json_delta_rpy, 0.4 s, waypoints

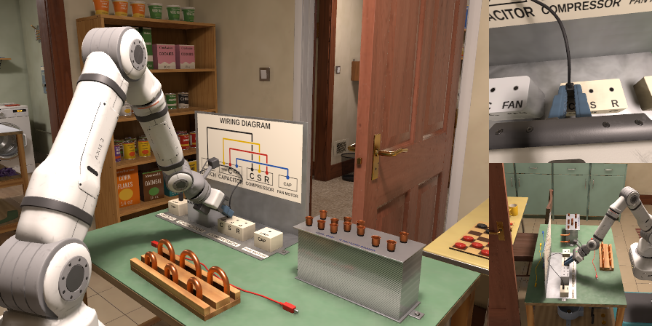R 639 233 883, 76 3 -65, 3 -100 -1, 11. Base. Camera -118 -631 1296, 67 70 -23, 72 -69 -1

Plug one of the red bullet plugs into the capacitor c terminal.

{"arm": {"position": {"x": -1.8, "y": -0.5, "z": 3.0}, "rotation": {"roll": 0.0, "pitch": -0.4, "yaw": -0.1}, "grip": 0.24}, "base": {"forward": 0.2, "left": 0.0, "turn_left": 0.0}}
